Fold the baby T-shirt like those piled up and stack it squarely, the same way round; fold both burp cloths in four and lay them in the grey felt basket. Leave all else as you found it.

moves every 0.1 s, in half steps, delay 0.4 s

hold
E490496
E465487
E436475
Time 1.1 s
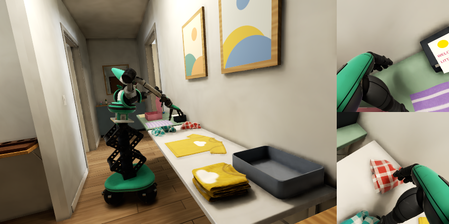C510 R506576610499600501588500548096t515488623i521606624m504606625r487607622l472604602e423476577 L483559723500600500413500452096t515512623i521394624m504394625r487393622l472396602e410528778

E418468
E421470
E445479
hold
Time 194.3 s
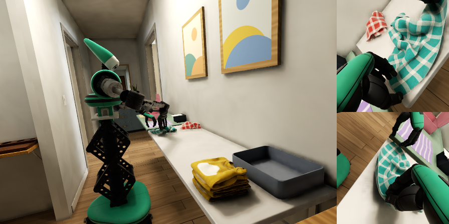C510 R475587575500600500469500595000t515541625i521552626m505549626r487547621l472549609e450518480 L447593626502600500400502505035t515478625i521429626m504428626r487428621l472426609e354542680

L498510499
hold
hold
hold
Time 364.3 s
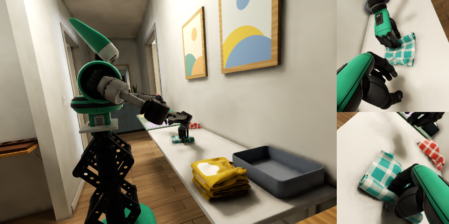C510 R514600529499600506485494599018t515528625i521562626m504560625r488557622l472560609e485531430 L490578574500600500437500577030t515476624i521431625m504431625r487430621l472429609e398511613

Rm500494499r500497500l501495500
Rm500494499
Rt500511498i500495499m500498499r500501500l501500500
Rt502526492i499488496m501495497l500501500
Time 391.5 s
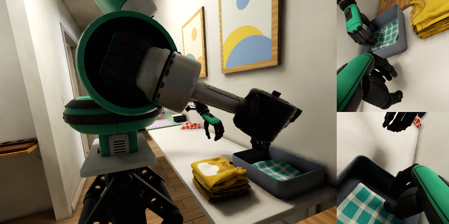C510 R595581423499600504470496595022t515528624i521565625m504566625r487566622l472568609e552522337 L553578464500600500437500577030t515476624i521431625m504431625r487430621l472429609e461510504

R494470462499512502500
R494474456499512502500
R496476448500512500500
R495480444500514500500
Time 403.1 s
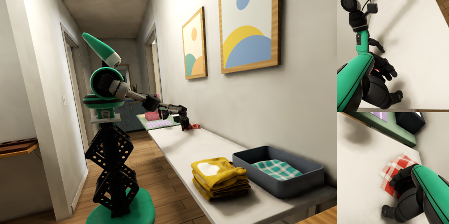C510 R520600603501600501513499599042t515519624i521578626m504575625r487575622l472577609e469529516 L476578630500600500436500577030t515476624i521431625m504431625r487430621l472429609e384510669

R491506478i500496499
R491506478497500501500
R490506480
R488506479
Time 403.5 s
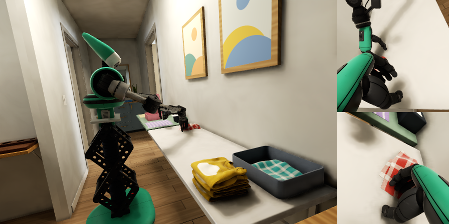C510 R518600599501600501513499599042t515519624i521577626m504575625r487575622l472577609e470530509 L476578630500600500436500577030t515476624i521431625m504431625r487430621l472429609e384510669

R490506480i501498501
R491506482
R494506485
hold
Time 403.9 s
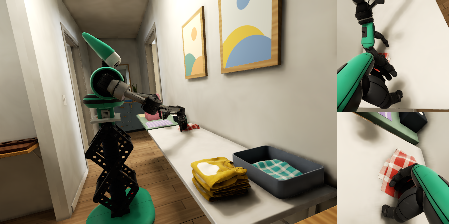C510 R516601595500600501513499599041t515519624i521575625m504575625r487575622l472577609e471532503 L476578630500600500436500577030t515476624i521431625m504431625r487430621l472429609e384510669

hold
Ri500499500
hold
Ri499499500 Lt500503500i500497500m500497500r500497500l500496500
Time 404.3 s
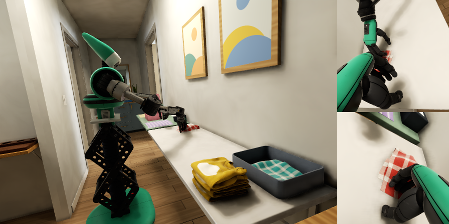C510 R515600592500600501513499599040t515519624i522574626m504575625r487575622l472577609e471532499 L476578630500600500436500577030t515476624i521431625m504431625r487430621l472429609e384510669

R499504496 L506500496500494500500t500505500i500494500m500494500r500494500l500494500
R499500496 L511500491500486500500t500505500i500495500
R499496497 L517502487500478500500
R501496498i500499499 L520504484500474500500
R500494500 L523504482500472500500
R500494500i500501500 L525506483500472500500
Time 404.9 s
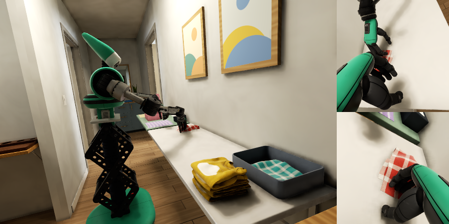C510 R514600592500600501513499599041t515519624i521575626m504575625r487575622l472577609e471532498 L477578629500600500435500576035t515478624i521428625m504428625r487428621l472425609e384510669

R500494500 L527508482500472500500
L528510480500472500500
R500496500 L527512482501472498500
R500496500 L527514482501472498500
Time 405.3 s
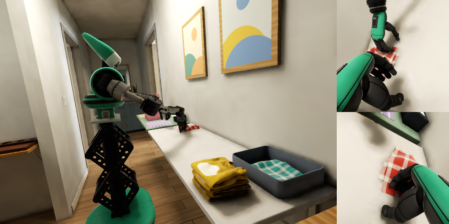C510 R514600592500600500513500599040t515519624i521573625m504575625r487575622l472577609e471532498 L481579626499600500422500562041t515481624i521425625m504425625r487424621l472423609e386511669

R500496500 L530514480500472500500
L530516480500472500500
R499498496 L535518478500472500500
R497498489 L539522477500470500500
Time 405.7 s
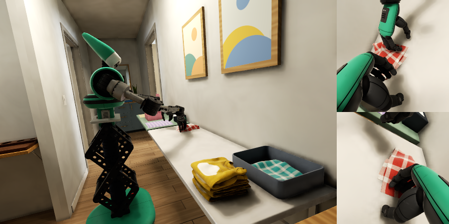C510 R514599592500600500513500599040t515519624i521574626m504575625r487575622l472577609e471532498 L487581622499600500410499544041t515481624i521425625m504425625r487424621l472423609e391514667

R497498484 L539528477501472498500e539526473
R499500483 L534534480501476498500
R497502489 L523538487500484500500
R497504495 L510542495
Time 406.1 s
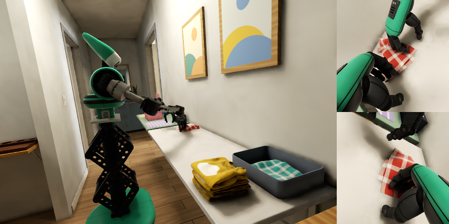C510 R514598591500600500513500599040t515519624i521574626m504575625r487575622l472577609e471531497 L494585618499600500403499524041t515481624i521425625m504425625r487424621l472423609e397519663

R499506497 L503538499
R500506500 L500530500
R500504500 L500514500
L500504500
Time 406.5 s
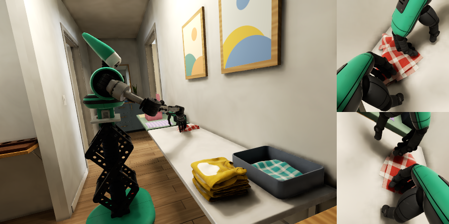C510 R514598588500600500513500599040t515519624i521574626m504575625r487575622l472577609e471532494 L501592614499600499400499507041t515481624i521425625m504425625r487424621l472423609e405525657

hold
hold
R499500502 L493498496
L487498494
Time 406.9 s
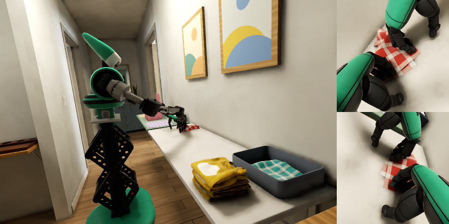C510 R514599588500600500513500599040t515519624i521574626m504575625r487575622l472577609e471532494 L502598614499600500400499507041t515481624i521425625m504425625r487424621l472423609e405528655

L487498494
R500500500 L491500495
L495504496
R500502500 L498510499
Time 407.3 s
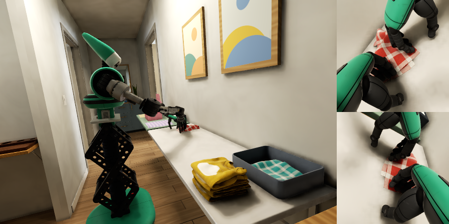C510 R514600588500600500513500599040t515519624i521574626m504575625r487575622l472577609e471532494 L501598613499600500400500507041t515481624i521425625m504425625r487424621l472423609e405528655

hold
hold
hold
hold
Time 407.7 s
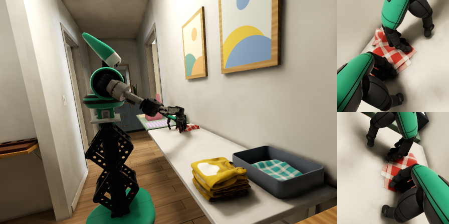C510 R514600588500600500513500599040t515519624i521574626m504575625r487575622l472577609e471532494 L499599613499600500400500507041t515481624i521425625m504425625r487424621l472423609e404528656

hold
R497500501
hold
L500500500
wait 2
L500500500
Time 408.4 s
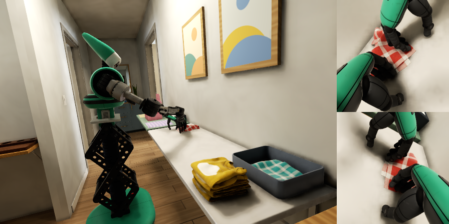C510 R514600588500600500513500599040t515519624i521574626m504575625r487575622l472577609e471532495 L499600613499600500400499507041t515481624i521425625m504425625r487424621l472423609e404529655

R500502500 L500502500
R500504500 L500504500
R500504500 L500504500
R500504500 L500504500
Ri500501500 L500504500
L500504500
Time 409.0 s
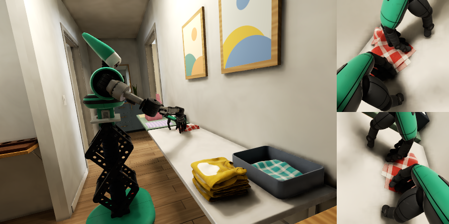C510 R514600589500600500513500599040t515519624i521574625m504575625r487575622l472577609e471533495 L499600613499600500400499507041t515481624i521425625m504425625r487424621l472423609e404529655

Ri501501500
hold
Ri501502500
R498504499i500502500
R499504496 L497504501
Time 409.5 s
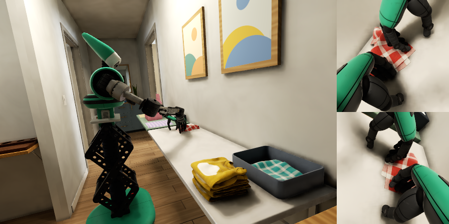C510 R514601589500600500513500599040t515519624i521574625m504575625r487575622l472577609e471533495 L499601613500600500400500507041t515481624i521426625m504425625r487424621l472423609e404529655

R497504489 L496504501
R499504478 L494504500m499501500
R498506470499498502500 L489504501
R497506465 L487506500i501500501
R498504463498496499500i500499501 L487506500
R498506463 L487506500m501499500
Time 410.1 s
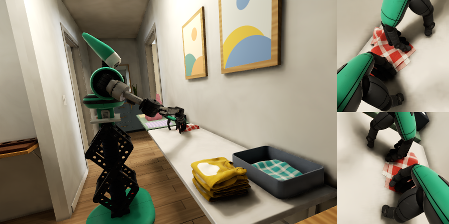C510 R514601587500600500513500599041t515519624i521576625m504575625r487575622l472577609e470533494 L499601613500600500400500507041t515481624i521425625m504425625r487424621l472423609e404529655

R498506463497498501500 L487506502i500502500
R496506463497498501500i500497500 L485506501i500503499
R496508463497496501500 L487506502i500504499
R498506463i500496499 L487506500
